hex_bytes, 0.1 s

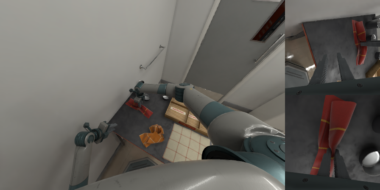R -22 806 528, 0 100 -1, 48 1 88, 10. L -217 722 277, 30 79 54, 46 -61 65, 28. Base. Head -12 50. Camera 1635, 0 77 64, 100 0 0

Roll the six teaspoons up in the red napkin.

802827818800800800F12800800800800800800C78800800800800800
